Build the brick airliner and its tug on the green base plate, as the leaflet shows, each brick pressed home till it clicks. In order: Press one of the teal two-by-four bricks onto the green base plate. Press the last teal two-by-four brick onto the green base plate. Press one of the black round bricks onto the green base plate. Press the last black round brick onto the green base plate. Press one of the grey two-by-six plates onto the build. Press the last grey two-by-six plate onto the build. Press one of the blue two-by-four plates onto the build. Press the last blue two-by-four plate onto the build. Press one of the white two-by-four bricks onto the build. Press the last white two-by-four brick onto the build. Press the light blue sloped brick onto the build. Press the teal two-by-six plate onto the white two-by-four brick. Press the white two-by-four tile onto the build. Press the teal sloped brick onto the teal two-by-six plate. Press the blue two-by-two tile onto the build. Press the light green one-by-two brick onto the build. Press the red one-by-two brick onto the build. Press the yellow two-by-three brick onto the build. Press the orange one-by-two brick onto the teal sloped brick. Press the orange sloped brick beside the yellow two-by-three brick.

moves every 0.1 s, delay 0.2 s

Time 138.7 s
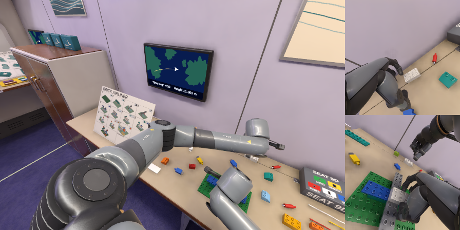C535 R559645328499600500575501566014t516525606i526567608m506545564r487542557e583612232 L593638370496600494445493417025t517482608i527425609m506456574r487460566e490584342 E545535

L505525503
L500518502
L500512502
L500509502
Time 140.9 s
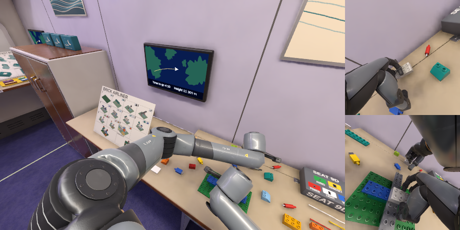C535 R559645328498600499575502566014t516525606i526567608m506545564r486543557e582612232 L593649365497600495445494417026t517483608i527424611m506456574r487460566e490589339 E545535

Rt500497500i500502500 L502480506504492498500i500500499
R500497500t500494501i501506500m500500502r500500501 L502489506503494498500i500500499
R501489500t501495501m500499506r500499505
R504480499m500500506r500499505e507494502 L500499501500499500500
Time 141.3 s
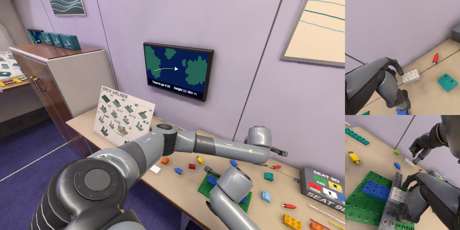C535 R559645328498600498575503566018t516523606i526570608m506545564r487542558e582612232 L593640368499600499453499412025t517482608i527425610m506456574r487460566e491587340 E545535

R520476492500498500500m500500506r500499506 L500500500
R539476485500496500500m500500506r500499505
R551481481500495500500t501500500
R554487480501494500500r500500502
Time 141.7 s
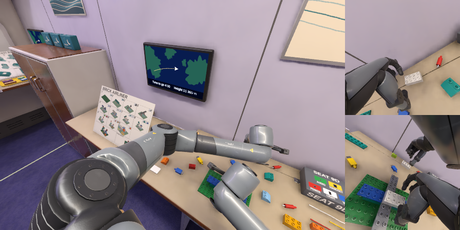C535 R563638326499600498574502567025t516518607i527575608m506544570r487541563e586610231 L594639369500600500455500411025t517482608i527425609m506456574r487460566e492586339 E545535

R555489479501493499500e527488462
R555490479500492499500e525485462
R555490480500492499500e520485463
R554490480501493500500e516485465
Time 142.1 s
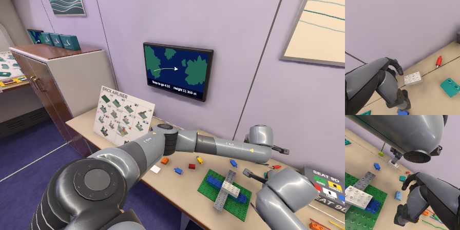C535 R585631318499600499568501573025t517518607i527575608m506544574r487540566e597606216 L594639369500600500455500411025t517482608i527425609m506456574r487460566e491586340 E545535

R552490480501494500500
R548492482500495499500
R536494487500497499500
R522496492500498500500
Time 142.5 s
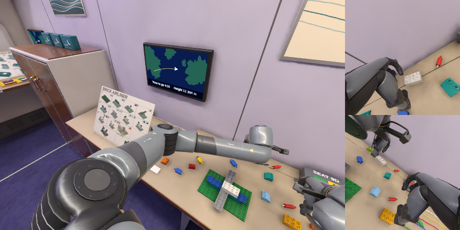C535 R609626310500600500559500581025t517518607i527575608m506544574r487540566e605599201 L594640369500600500455500411025t517482608i527425609m506456574r487460566e491587340 E545535

R510498496
hold
R500500500
hold
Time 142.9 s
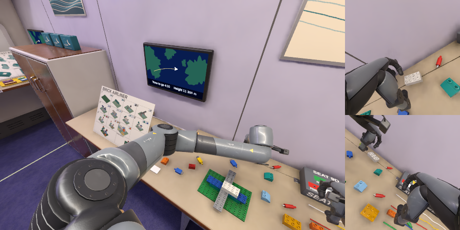C535 R620624306500600500556500583025t517518607i527575608m506544574r487540566e607596196 L594640369500600500455500411025t517482608i527425609m506456574r487460566e491587340 E545535

L501502500500501500500
L503512501497507502500
L505523501494512504500
L504525501496509503500
L502522500
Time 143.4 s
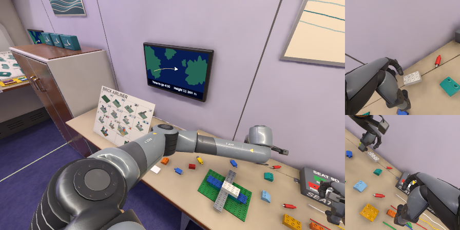C535 R620624306500600500556500583025t517518607i527575608m506544574r487540566e607596196 L594642369499600498451498413025t517482608i527425609m506456574r487460566e492587339 E545535

L500516500
L499511500500500499500
L499508499e501500501
L499509499
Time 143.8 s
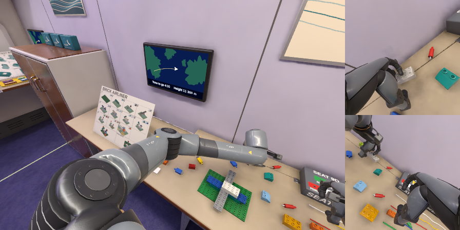C535 R620625306500600500556500583025t517518607i527575608m506544574r487540566e607596196 L595651369496600495445493417025t517482608i527425609m506456574r487460566e494589337 E545535

hold
hold
hold
L493506495i500498503
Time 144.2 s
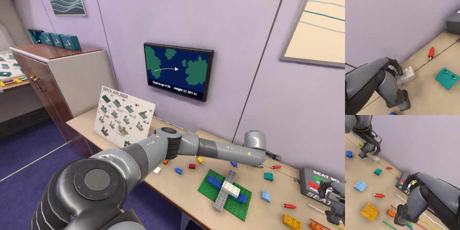C535 R620624306500600500556500583025t517518607i527575608m506544574r487540566e607596196 L596651370498600496445495417025t517482608i526426607m506456574r487460566e494589338 E545535

L487504491
L484504490
L485505491
L490505495
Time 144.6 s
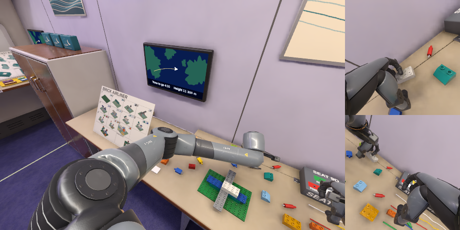C535 R620624306500600500556500583025t517518607i527575608m506544574r487540566e607596196 L593651367498600496444495417026t517482608i527423609m506456574r487460566e491589339 E545535

L495504498
L497502499i500502501
L498498499
L498491500i500503500
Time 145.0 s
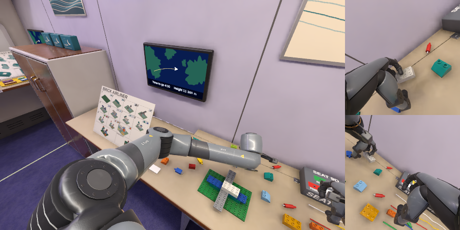C535 R620624306500600500556500583025t517518607i527575608m506544574r487540566e607596196 L590651365497600495444495417026t517482608i527423610m506456574r487460566e487590340 E545535

L500484502
L504478508502499499500i500500499
L507477513504498498500
L507485515504498498500
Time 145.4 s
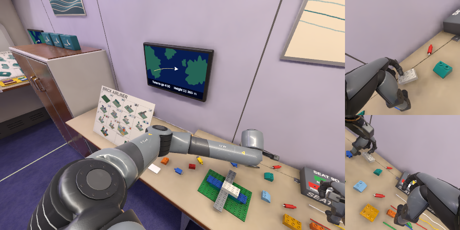C535 R620624305500600500556500583025t517518607i527575608m506544574r487540566e607596196 L590646366497600495445494417025t517483608i526426610m506456574r487460566e486588340 E545535

L506494513503499498500
L503499507
L501500502
hold
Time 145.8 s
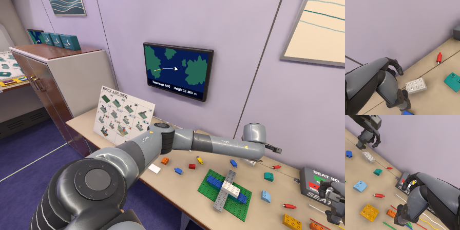C535 R620624305500600500556500583025t517518607i527575608m506544574r487540566e607596196 L593641372500600500446500416025t517482608i527425609m506456574r487460566e488586341 E545535

hold
L503513496500503500500
L506525494500505500500e504505496
L504527495500504500500e504507495
L502522499t501497500i500503500e503508495
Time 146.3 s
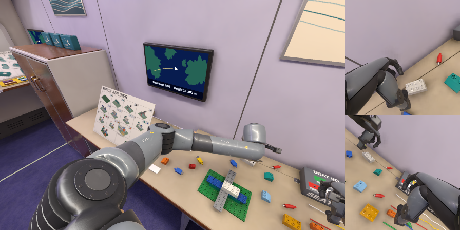C535 R620624306500600500556500583025t517518607i527575608m506544574r487540566e607596196 L593643371500600500445500417025t517482608i527425609m506456574r487460566e489587340 E545535

L500517500t500495500i499505500
L500510500i499505500
Li500505500
Lt500498500i499506500
